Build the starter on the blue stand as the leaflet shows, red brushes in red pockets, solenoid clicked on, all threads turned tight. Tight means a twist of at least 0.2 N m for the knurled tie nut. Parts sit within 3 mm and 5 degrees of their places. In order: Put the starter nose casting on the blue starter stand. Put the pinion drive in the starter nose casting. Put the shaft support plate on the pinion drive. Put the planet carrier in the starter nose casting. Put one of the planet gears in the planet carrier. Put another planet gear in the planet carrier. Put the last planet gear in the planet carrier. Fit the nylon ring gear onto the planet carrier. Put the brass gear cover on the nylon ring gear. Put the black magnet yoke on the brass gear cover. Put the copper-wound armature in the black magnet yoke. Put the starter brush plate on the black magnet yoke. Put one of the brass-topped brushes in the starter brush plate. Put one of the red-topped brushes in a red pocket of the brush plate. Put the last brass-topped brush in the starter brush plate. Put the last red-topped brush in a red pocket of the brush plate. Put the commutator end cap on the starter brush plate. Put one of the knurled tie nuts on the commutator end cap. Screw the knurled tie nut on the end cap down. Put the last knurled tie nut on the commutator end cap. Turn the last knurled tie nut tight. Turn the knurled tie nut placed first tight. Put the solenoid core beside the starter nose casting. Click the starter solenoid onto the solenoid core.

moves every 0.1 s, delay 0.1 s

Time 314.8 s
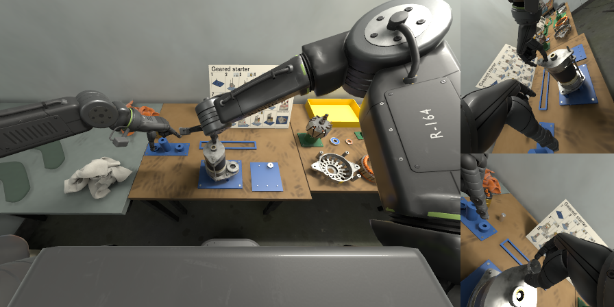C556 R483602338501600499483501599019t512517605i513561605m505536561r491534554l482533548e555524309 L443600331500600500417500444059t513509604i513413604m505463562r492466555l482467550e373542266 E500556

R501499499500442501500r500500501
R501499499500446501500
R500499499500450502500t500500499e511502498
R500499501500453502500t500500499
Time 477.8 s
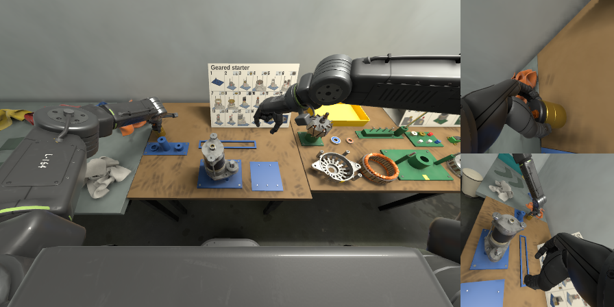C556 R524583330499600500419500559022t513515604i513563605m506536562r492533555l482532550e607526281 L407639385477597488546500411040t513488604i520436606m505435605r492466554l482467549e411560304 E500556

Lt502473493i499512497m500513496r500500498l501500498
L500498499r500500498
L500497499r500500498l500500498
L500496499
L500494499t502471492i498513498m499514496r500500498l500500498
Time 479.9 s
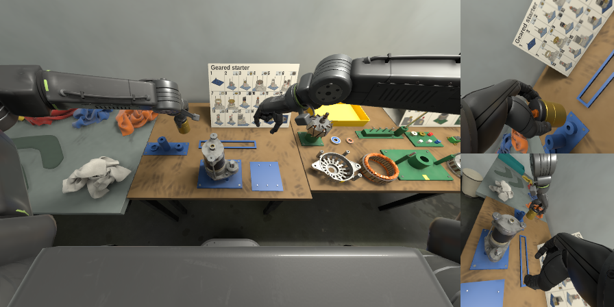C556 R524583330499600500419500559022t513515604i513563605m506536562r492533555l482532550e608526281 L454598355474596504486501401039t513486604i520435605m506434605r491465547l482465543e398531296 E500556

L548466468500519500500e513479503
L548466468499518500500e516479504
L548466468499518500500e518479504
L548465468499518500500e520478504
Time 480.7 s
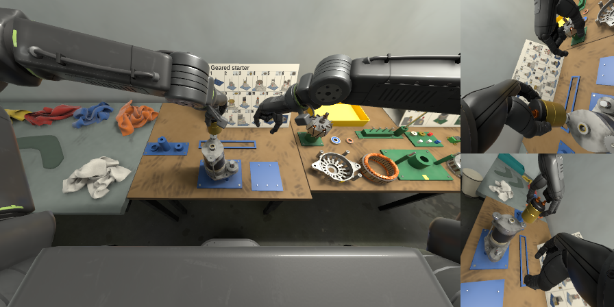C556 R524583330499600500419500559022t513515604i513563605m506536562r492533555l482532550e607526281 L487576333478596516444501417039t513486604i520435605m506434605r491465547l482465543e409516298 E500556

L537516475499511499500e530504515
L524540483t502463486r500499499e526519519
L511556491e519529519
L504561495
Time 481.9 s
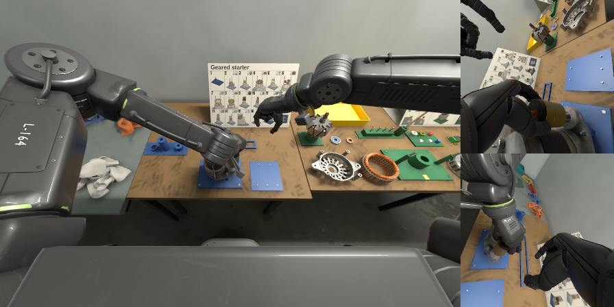C556 R524583330499600500419500559022t513515604i513563605m506536562r492533555l482532550e607526281 L500611325480597517434500425039t513486604i520435605m506434605r492464547l482465543e425535310 E500556

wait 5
L499498499
L498498499
hold
hold
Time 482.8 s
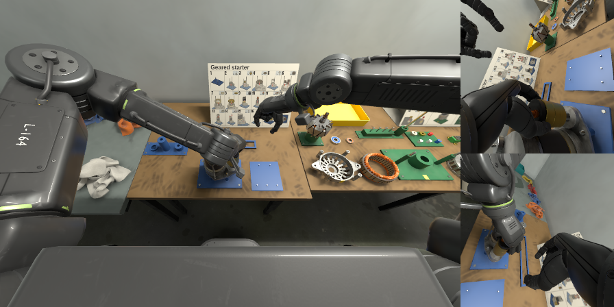C556 R524583330499600500419500559022t513515604i513563605m506536562r492533555l482532550e607526281 L500611325480597517434500424039t513486604i520435605m506434605r492464547l482465543e425535310 E500556

hold
hold
L499498499501500501500
L499499499
hold
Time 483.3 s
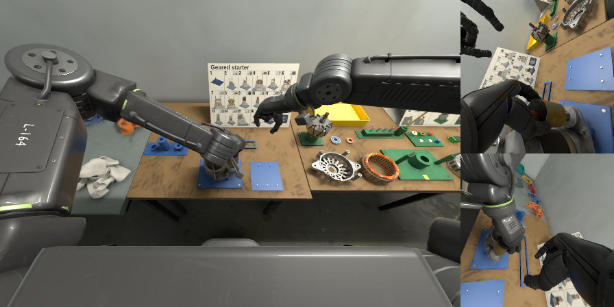C556 R524583330499600500419500559022t513515604i513563605m506536562r492533555l482532550e607526281 L500611325480596518434500424039t513486604i520435605m506434605r492464547l482465543e425535310 E500556

L499499498
L499501498
L499503498
L500504499
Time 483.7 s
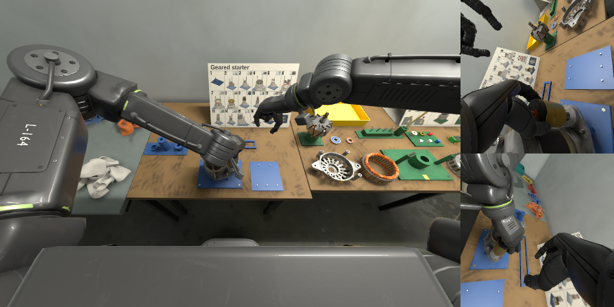C556 R524583330499600500419500559022t513515604i513563605m506536562r492533555l482532550e607526281 L499612325479596518434500424039t513486604i520435605m506434605r492464547l482465543e425536310 E500556

L500505499
L500505498
L499505498
L499505498
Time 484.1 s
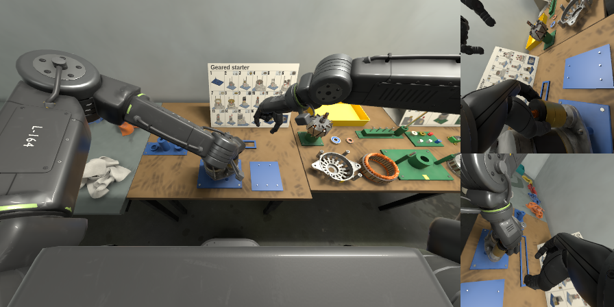C556 R524583330499600500419500559022t513515604i513563605m506536562r492533555l482532550e607526281 L500614325479596518434500425039t513486604i520435605m506434605r492464547l482465543e426538310 E500556

L499505499
L499505499
L500504499
L500504499
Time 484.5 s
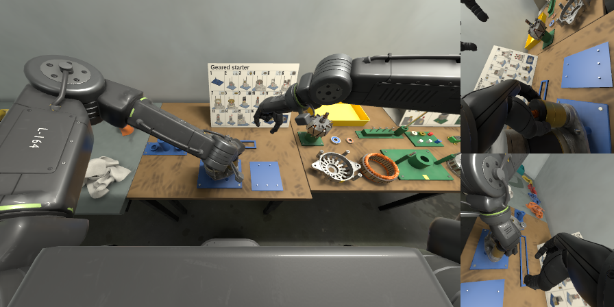C556 R524583330499600500419500559022t513515604i513563605m506536562r492533555l482532550e607526281 L499617325479596518434500424039t513486604i520435605m506434605r492464547l482465543e426540311 E500556

L500505498
L499505498t501463487i499518496m499520493
L499505498
L499504499e502500501
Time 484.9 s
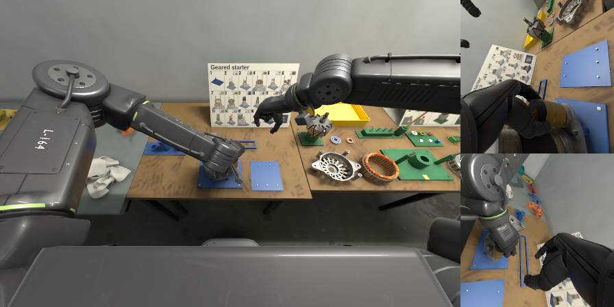C556 R524583330499600500419500559022t513515604i513563605m506536562r492533555l482532550e607526281 L499619325479596518434500424039t512486604i520435605m505434605r492464547l482465543e426541311 E500556

hold
L499502499
L499498499
R499499500 Lt504463487
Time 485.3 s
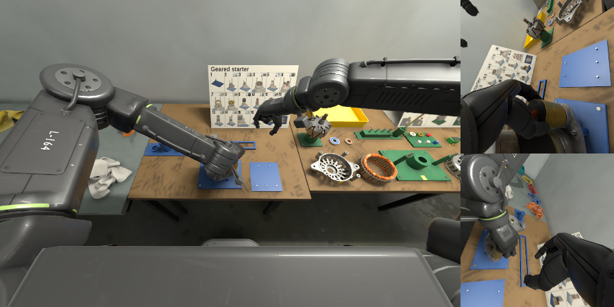C556 R524585330499600500419500559022t513515604i513563605m506536562r492533555l482532550e607527281 L500622325479596518434500424039t511486604i521435605m505434605r492464547l482465543e427543312 E500556

hold
hold
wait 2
L499502499
L499505499
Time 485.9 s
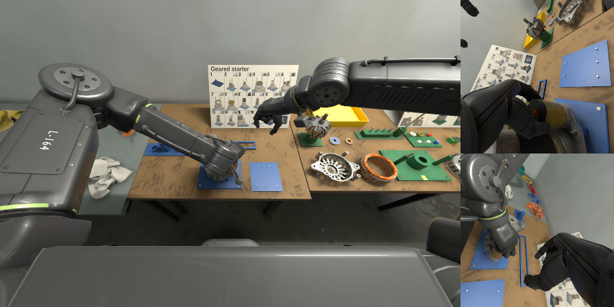C556 R524584330499600500419500559022t513515604i513563605m506536562r492533555l482532550e607527281 L500621325479596518434500425039t512486604i521435605m505434605r492464547l482465543e427543311 E500556

L499507499
L499508499t505463486i497518496
L498509499
L498510499
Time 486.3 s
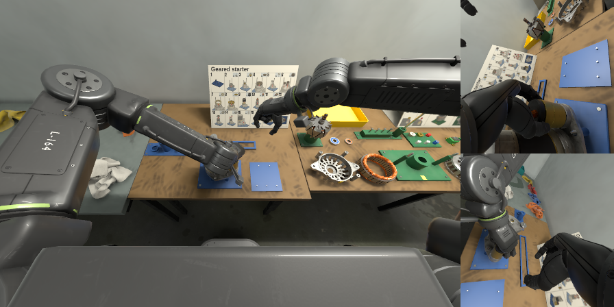C556 R524584331499600500419499559022t513515604i513563605m506536562r492533555l482532550e607527282 L500622326480596519434501424039t511486604i521436605m505434605r492464547l482465543e427544312 E500556

hold
hold
L498509499
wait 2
L498505499
L499500499
L499498499
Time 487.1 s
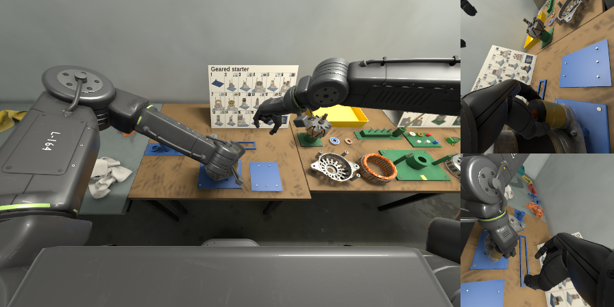C556 R524584331499600500419500559022t513515604i513563605m506536562r492533555l482532550e607527282 L500622326480596519434501425039t511487604i520436605m505434605r492464547l482465543e427544312 E500556

L499496499
L499494499
L499494499
hold
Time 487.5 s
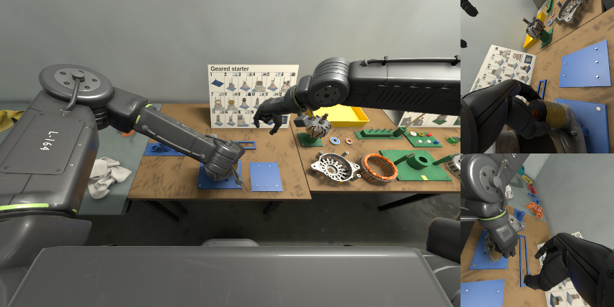C556 R524584330499600500419500559022t513515604i513563605m506536562r492533555l482532550e607527281 L500621325479596518434500425039t512487604i520435605m505434605r492464547l482465543e427543311 E500556

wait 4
L499496499t501480496i499510499m500510498
L499495499t499500500i500500501m500501500
Lt500501500i500499500m500499500
Lt500501500i499498500m500499500
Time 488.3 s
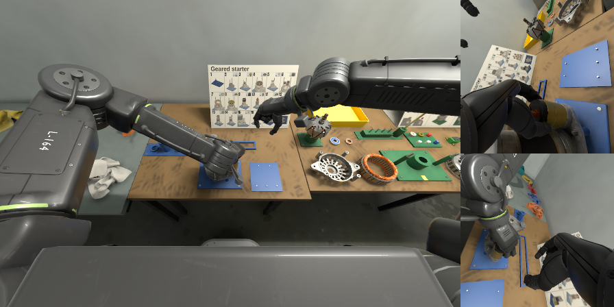C556 R524584330499600500419500559022t513515604i513563605m506536562r492533555l482532550e607527281 L500621325480596518434500425042t513488605i521434606m506433606r492464547l482465543e426543311 E500556

Lt500501499i500498499m500498499
Lt500502500i500498500m500497500
Lt500509499i500493499m500492499r500501503l500500502
Lt500509500i499491500m500490500l500501503
Lt500506500i499494500m500494500r500502506l500501505
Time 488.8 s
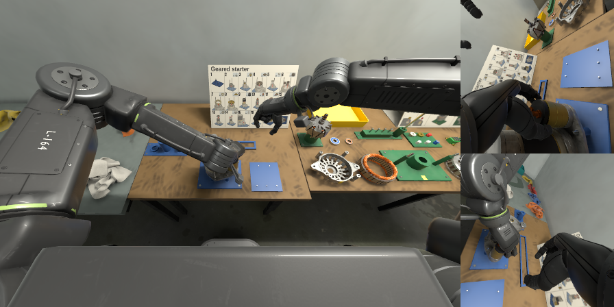C556 R524584331499600500419500559022t513515604i513563605m506536562r492533555l482532550e607527281 L500620325479596518434500424050t513492604i521431606m506429605r492464547l482465543e426543311 E500556

L499497498m500499500r500501503l500501504
L499489499
L500478499t500499500r500500502
L500463499l500500501e495472496
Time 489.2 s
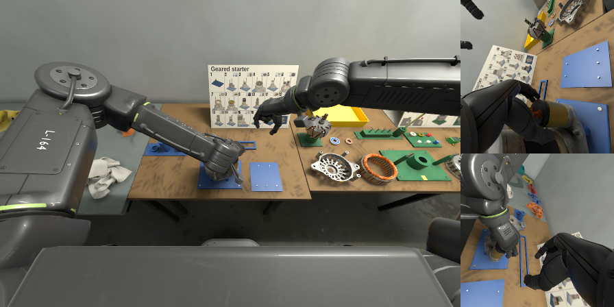C556 R524584331499600500419500559022t513515604i513563605m506536562r492533555l482532550e607527281 L499619325479596518434500424061t513498604i520425606m506424605r492466552l482467548e426542311 E500556

L499451499e494464493
L499442499r500500502e492457489
L497440499l501500501
L489440499
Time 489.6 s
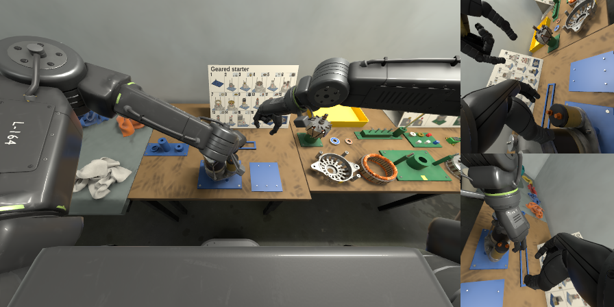C556 R524584330499600500419500559022t513515604i513563605m506536562r492533555l482532550e607527281 L500604325480596518434500424061t513497604i520425606m506424605r492466554l481467549e424531309 E500556

L478445499499501500500r500500501
L462460499498502499500
L448477500496503497500e438497466
L439493501495504495500l500501500e433511460
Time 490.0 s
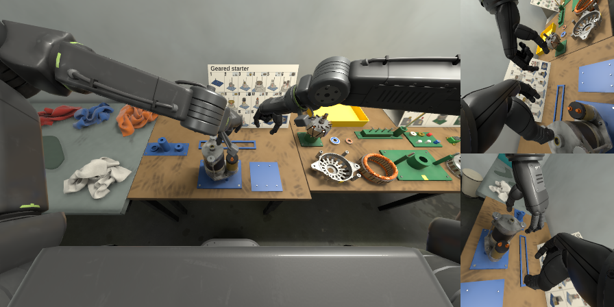C556 R524584331499600500419499559022t513515604i513563605m506536562r492533555l482532550e607527281 L493584325480596517434500425060t513497604i520425606m506424605r492466555l482467550e413519302 E500556

L436503500494504495500e431519454
L436509500494504495500e438524450
L437510500495504495500e446526447
L438510500495504495500
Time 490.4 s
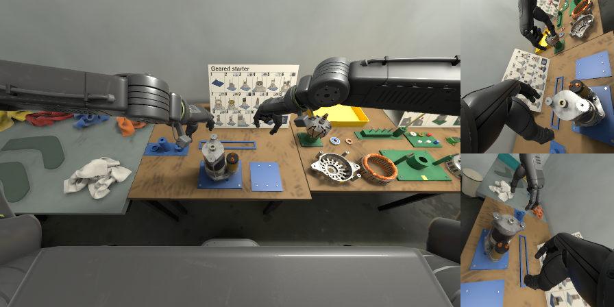C556 R524584331499600500419500559022t513515604i513563605m506536562r492533555l482532550e608527281 L472584326487598512430499429060t513497604i520425606m506424605r492466556l482468550e390524286 E500556

L438510500495504495500
L437511500495504495500
L438511501495504496500
L441512501495505496500
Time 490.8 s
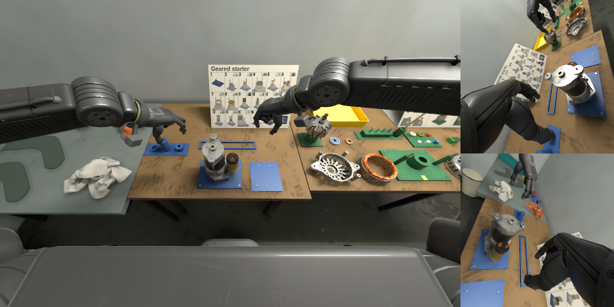C556 R524584331499600500419500559022t513515604i513563605m506536562r492533555l482532550e607527281 L450588327494600506426500433060t513497604i520425606m506424605r492466556l482468550e374535266 E500556

L447513500495504496500
L462514500
L478515499
L492512499
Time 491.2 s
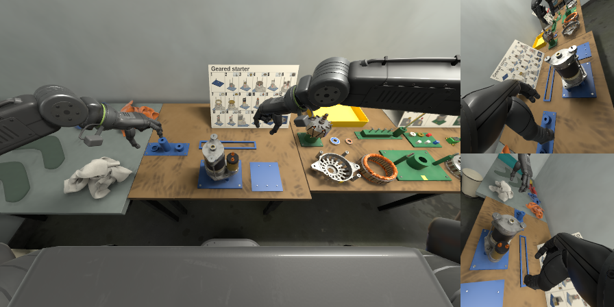C556 R524584331499600500419500559022t513515604i513563605m506536562r492533555l482532550e608527281 L431593327500600501423501436060t513497604i520425606m506424605r492466556l482468550e369543253 E500556

L498507499500501501500
L500503499
hold
hold
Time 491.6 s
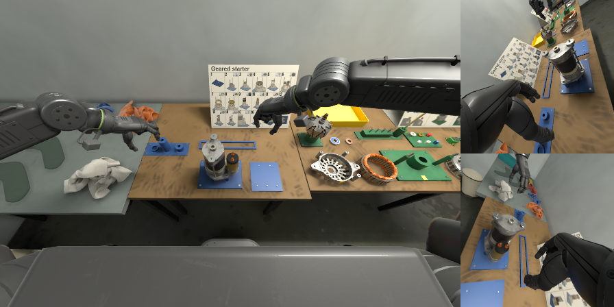C556 R524584331499600500419500559022t513515604i513563605m506536562r492533555l482532550e607527281 L429596327500600500423500437060t513497604i520425606m506424605r492466556l482468550e369544252 E500556

hold
hold
hold
L502499500
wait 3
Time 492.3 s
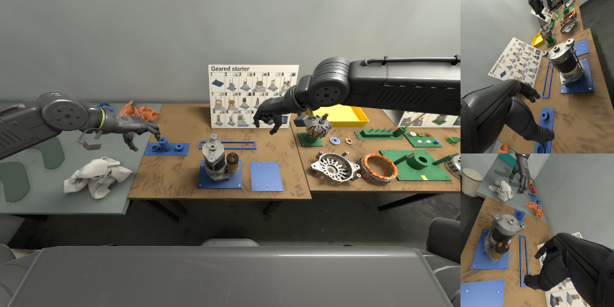C556 R524584331499600500419500559022t513515604i513563605m506536562r492533555l482532550e608527281 L429596327499600500423500437060t513497604i520425606m506424605r492466556l482468550e369544253 E500556

hold
hold
hold
hold
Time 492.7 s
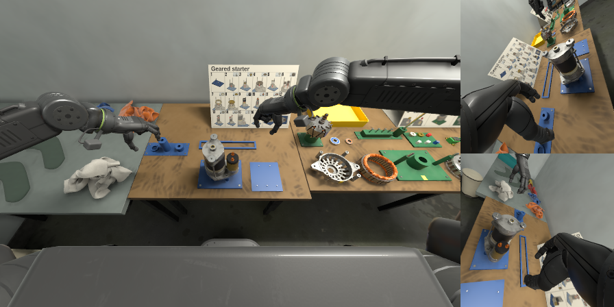C556 R524584331499600500419500559022t513515604i513563605m506536562r492533555l482532550e608527281 L429596327499600500423500437060t513497604i520425606m506424605r492466556l482468550e369544253 E500556

hold
hold
hold
hold
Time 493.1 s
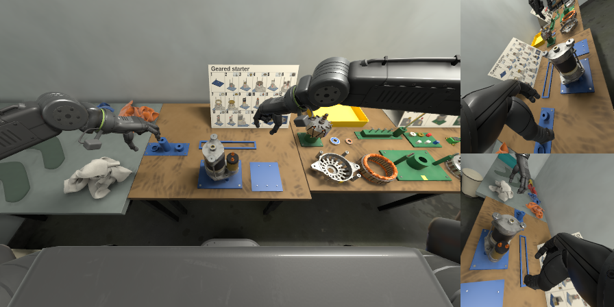C556 R524584331499600500419500559022t513515604i513563605m506536562r492533555l482532550e607527281 L429596327499600500423500437060t513497604i520425606m506424605r492466556l482468550e369544253 E500556

done
